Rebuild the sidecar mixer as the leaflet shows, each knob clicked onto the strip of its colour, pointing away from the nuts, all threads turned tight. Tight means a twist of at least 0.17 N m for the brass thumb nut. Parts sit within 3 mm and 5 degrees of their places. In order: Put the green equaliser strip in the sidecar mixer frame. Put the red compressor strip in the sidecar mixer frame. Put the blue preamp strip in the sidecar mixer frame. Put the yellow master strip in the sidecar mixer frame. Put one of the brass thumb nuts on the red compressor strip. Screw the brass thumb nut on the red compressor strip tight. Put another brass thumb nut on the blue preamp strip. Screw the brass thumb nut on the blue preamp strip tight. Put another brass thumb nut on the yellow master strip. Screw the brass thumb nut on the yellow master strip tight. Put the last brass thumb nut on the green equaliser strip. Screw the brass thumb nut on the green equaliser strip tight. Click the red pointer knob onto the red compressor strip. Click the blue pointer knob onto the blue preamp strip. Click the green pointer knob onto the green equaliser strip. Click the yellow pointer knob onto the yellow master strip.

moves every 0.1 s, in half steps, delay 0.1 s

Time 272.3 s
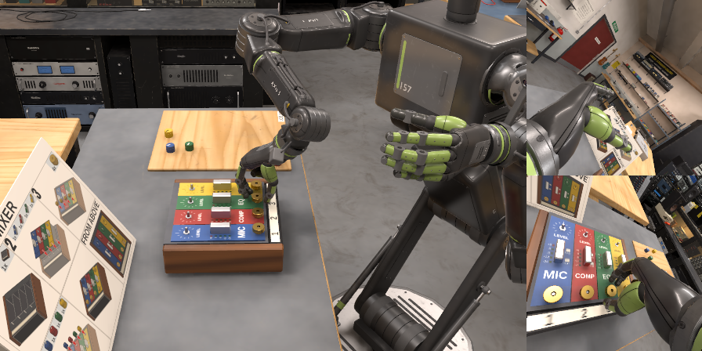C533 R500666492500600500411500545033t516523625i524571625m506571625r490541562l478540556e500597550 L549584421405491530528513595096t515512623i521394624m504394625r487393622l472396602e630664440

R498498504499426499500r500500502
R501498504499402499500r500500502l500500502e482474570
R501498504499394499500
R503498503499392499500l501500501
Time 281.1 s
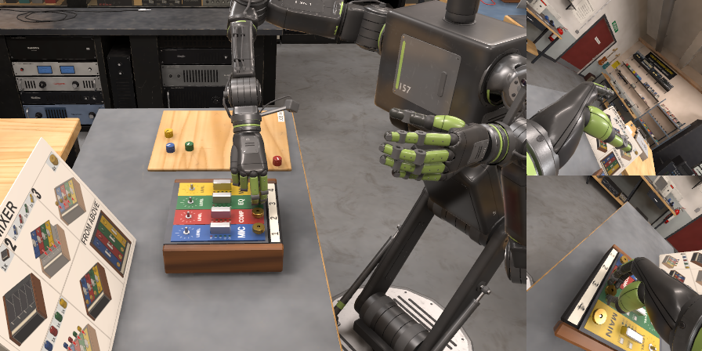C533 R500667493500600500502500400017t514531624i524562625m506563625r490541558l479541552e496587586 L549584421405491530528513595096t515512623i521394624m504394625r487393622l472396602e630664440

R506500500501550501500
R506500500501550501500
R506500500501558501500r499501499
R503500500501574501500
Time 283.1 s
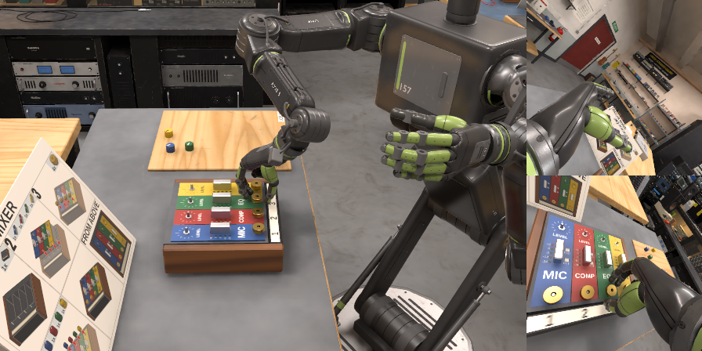C533 R501667492500600500412500548033t515522624i524570625m506570625r490540561l478540556e500597550 L549584421405491530528513595096t515512623i521394624m504394625r487393622l472396602e630664440

R500498503500454500500t500501500r500500502l500500502e490484528
R500498503499424499500r500500502
R500498503499402499500r500500502e481472574
R501500504499394499500r500500502l501500501
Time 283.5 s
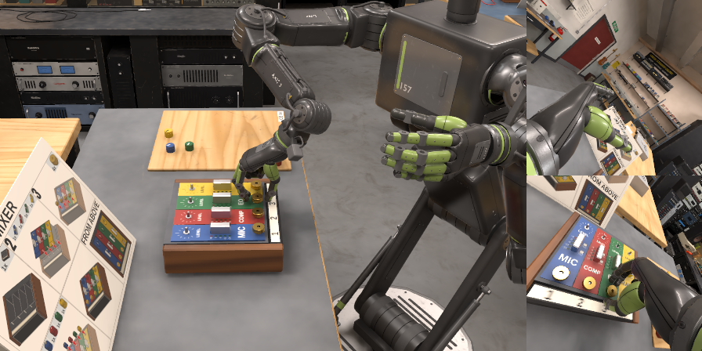C533 R500667492501600500400501506032t515523624i523570625m507570625r490540564l478540558e498595556 L549584421405491530528513595096t515512623i521394624m504394625r487393622l472396602e630664440

R503498503497394500500r500500502e485484594
R503496503497394500500l501499501
R503496503499396499500e497486583
R501498501499406499500
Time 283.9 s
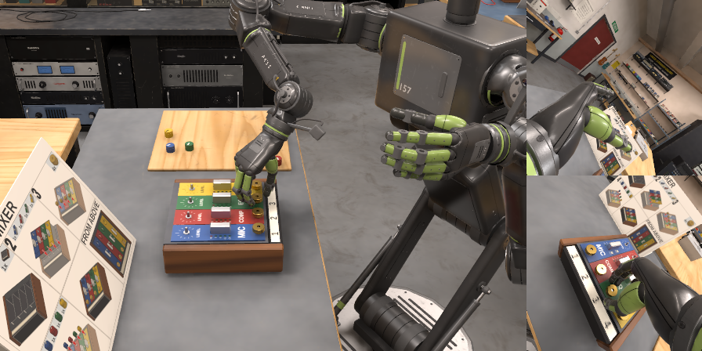C533 R500667493500600501434501425032t515523624i523570625m507570625r490540566l479539559e495590579 L549584421405491530528513595096t515512623i521394624m504394625r487393622l472396602e630664440

R501498501497416497500e505472538
R500498503497428497500
R497494500497444500500e507466502
R497496500497452500500
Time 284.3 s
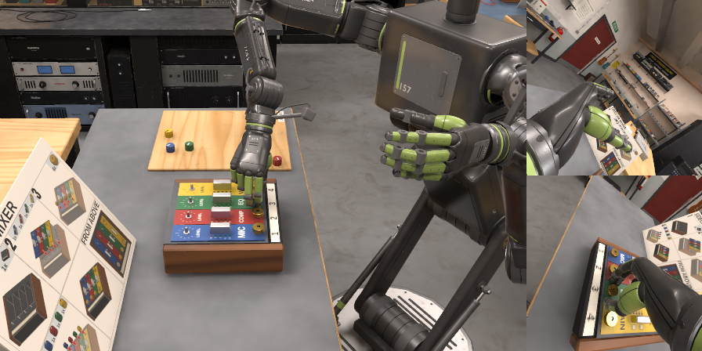C533 R500667493500600501478501402032t515523624i523570625m507570625r490540566l479539560e496585584 L549584421405491530528513595096t515512623i521394624m504394625r487393622l472396602e630664440

R500496500497454500500e497518506
R500498500499454501500e491554519
R500498503500446500500e489580521
R500498503500438500500e491588505
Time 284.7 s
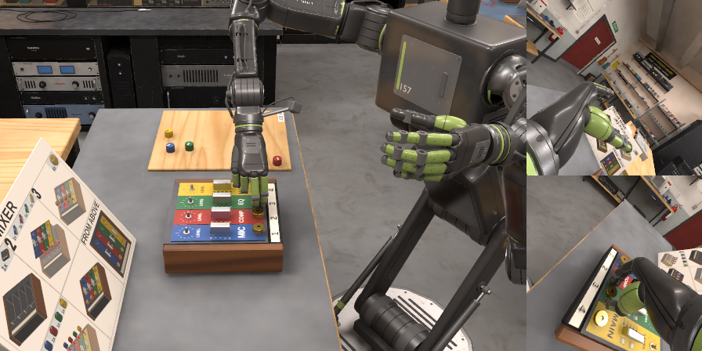C533 R500667492500600501513501401032t515523624i523570625m507570625r490540566l479539560e495588586 L549584421405491530528513595096t515512623i521394624m504394625r487393622l472396602e630664440

R501498501497436500500t500502500i500498500m500498500e496584493 Le500498500
R501498501499424501500t500505500i500495500m500496500e499578469
R500498503500406500500t500505500m500496500
R501498501500394500500t500505500i500495500m500495500
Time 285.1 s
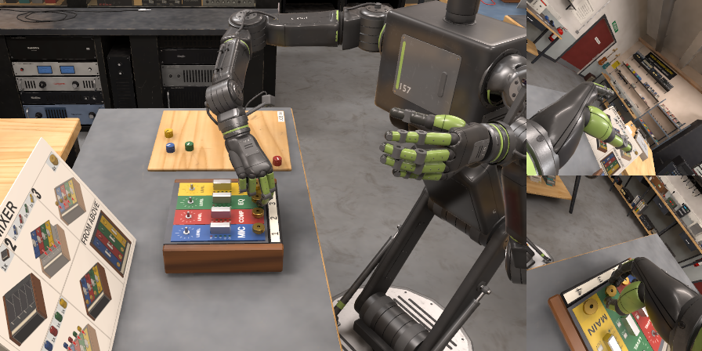C533 R500667493500600501563501422026t515526624i523567625m507567625r490540566l479539560e494606584 L549584421405491530528513595096t515512623i521394624m504394625r487393622l472396602e630664440

R501498501499392501500t500504500i500495500m500495500
R501498501500408500500t500501500i500495500m500495500
R501498501500432500500i500499500m499500500
R501498501501488501500t500507498i500498499m500498499r500500499l500500499e504494483
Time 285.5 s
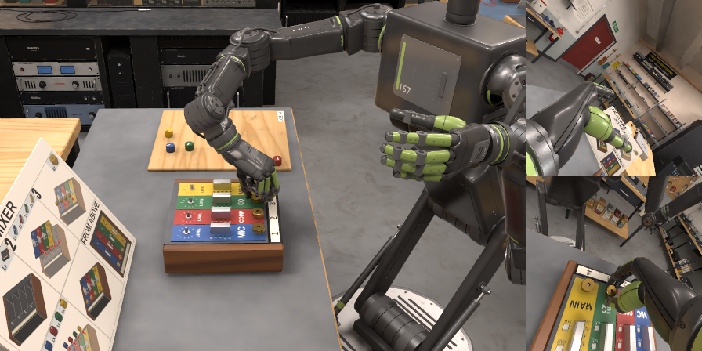C533 R500667492501600500599499483020t516528625i524562626m507563625r490540566l479539560e496611566 L549584421405491530528513595096t515512623i521394624m504394625r487393622l472396602e630664439

R500498503503554503500t500513496i499496498m500497498r500500497l500500497
R501498504501592501500t500512497i499497499e486494583
R503498503499600501500i499495499m500496499r500500497l501500497
R504498502499598501500t502512497m499494498r500500497l501501497
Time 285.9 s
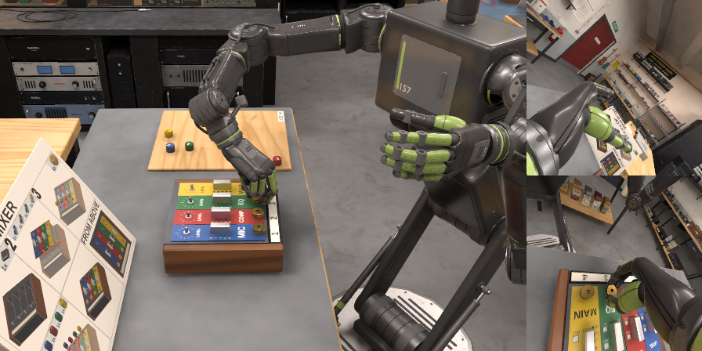C533 R500667493500600501584501445018t514530624i524563625m506563625r490540563l479539557e495610572 L549584421405491530528513595096t515512623i521394624m504394625r487393622l472396602e630664440

R503498500500594500500t503513497i499494498e499476568
R503498500499584499500t503514496i499494498m500493497r500500497l500500498
R503498500499572499500r500501497l500500498
R503498500500564500500t503514496m500494498l500500498
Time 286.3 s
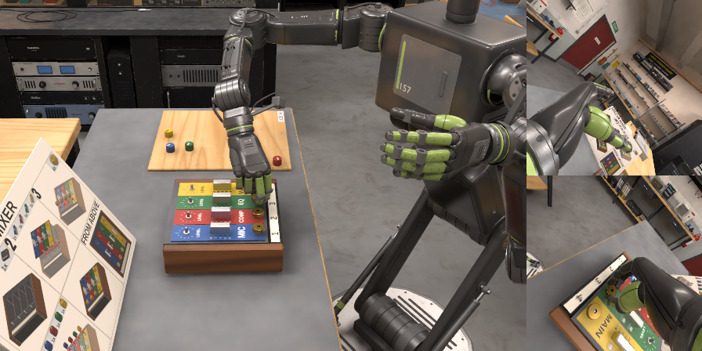C533 R500667493501600500526500403017t514530624i524562625m506562625r490540559l479540554e495604589 L549584421405491530528513595096t515512623i521394624m504394625r487393622l472396602e630664440

R503498500501562501500r500501498l500501498e500462506
R504498502501562501500 Le496500501
R504500502501562501500
R503500500500564500500t504514496i499494498r500501499l500501499e498502489
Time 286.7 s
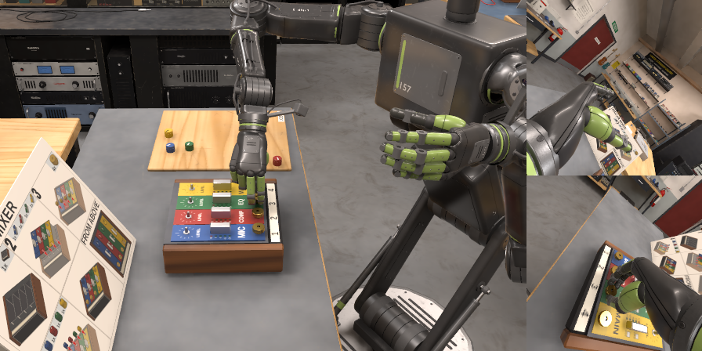C533 R500667493500600501485501401017t514530624i524562625m506563625r490541557l478541552e495599590 L549585421405491530528513595096t515512623i521394624m504394625r487393622l472396602e630664440

R503500500501574501500
R503500500501586501500
R503500500501594501500r500501499e498518432
R503498500501600501500
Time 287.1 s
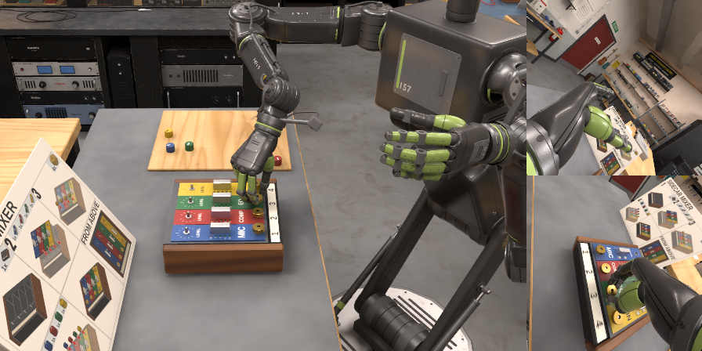C533 R500667493501600500433501426017t515531624i524562625m506563625r490542557l478542551e494601585 L549584421405491530528513595096t515512623i521394624m504394625r487393622l472396602e630664440

R500498500501602501500e505512407
R500498500503602503500
R500498500504602502500e518516403
R501500501503600500500t503513496m500495498e522488408
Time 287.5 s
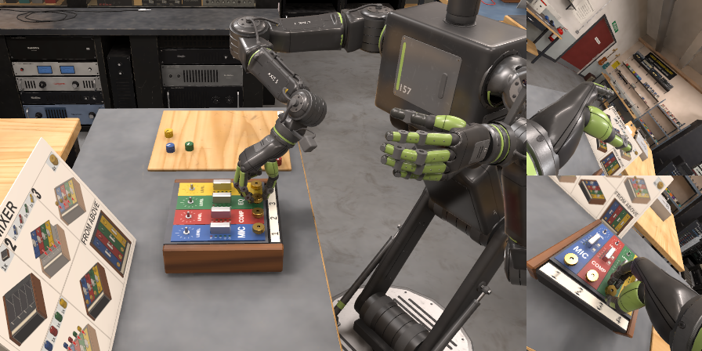C533 R500667492500600499400500493017t515530624i524562625m506562625r490542556l478542551e495605567 L549584421405491530528513595096t515512623i521394624m504394625r487393622l472396602e629664439

R501498501503584500500t501506498i499497499m500498499e521462422
R501498501503560500500t500499500i500501500m500501500e520458444
R501498501501534501500t500497500i500503500m500502500
Rt501496500i500505500m500504500
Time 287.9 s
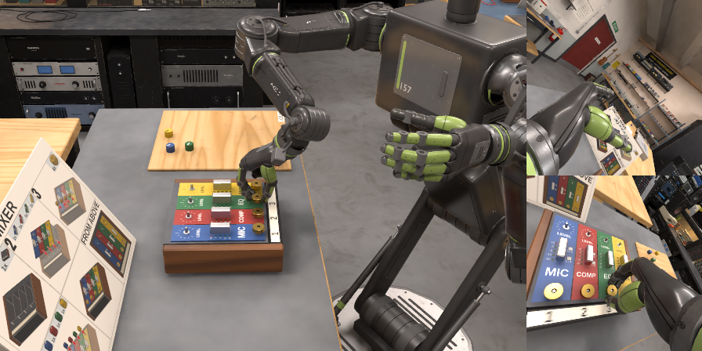C533 R500667492500600499411501546019t514529624i524563625m506564625r490542556l478542551e499599552 L549585421405491530528513595096t515512623i521394624m504394625r487393622l472396602e630664440

Rt501494500i500507500m500506500r500498502l500499501
Rt500496500i500505500m500506500r500498506l501498505
Rm500503500l500499504
R500498503500488500500l500499503
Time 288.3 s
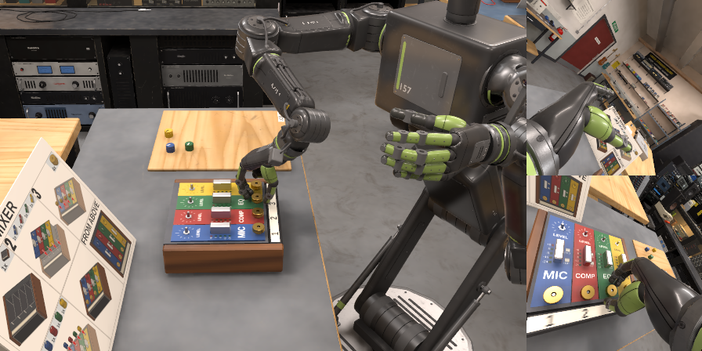C533 R500667492500600500412500548032t515524624i524570625m506571625r490540561l478540555e500599550 L549584421405491530528513595096t515512623i521394624m504394625r487393622l472396602e630664440

R500498503500470500500r500500502l500500502e495482515
R500498503500444500500r500500502
R501498504500416500500r500500502l501500502
R500498506499400499500r500500502e480476580
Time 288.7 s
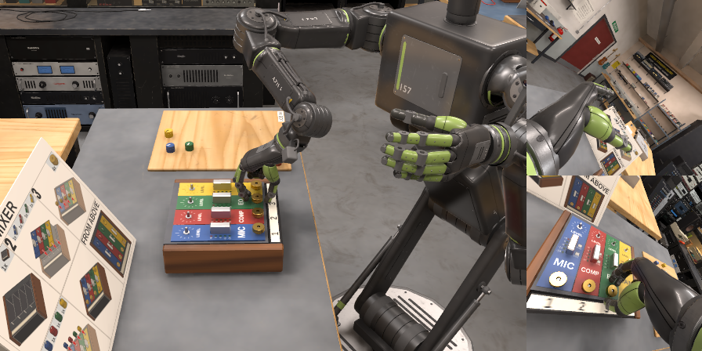C533 R500667492500600500402500518032t515523624i524570625m506570625r490540563l478540557e499596554 L549584421405491530528513595096t515512623i521394624m504394625r487393622l472396602e630664440

R501498504499398499500r500500502l500500502
R503498503499398499500r500500502
R501498501499396499500e493490590
R501498501499398499500l500500501
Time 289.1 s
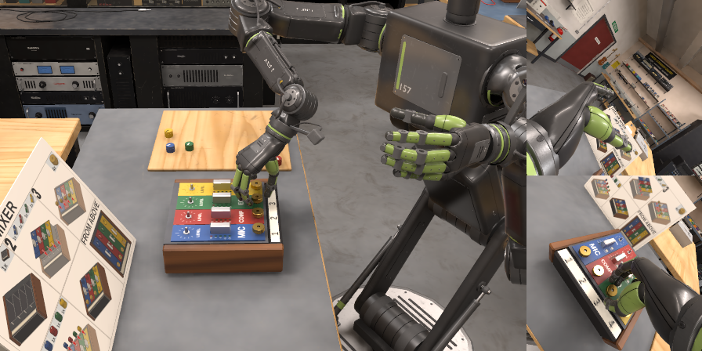C533 R500667492500600501417501444032t515523624i524570625m506570625r490540566l478540559e495592572 L549584421405491530528513595096t515512623i521394624m504394625r487393622l472396602e629664440

R503498503499404499500e503480560
R501498501497416500500e507464532
R500496500496436498500
R499496501497450497500
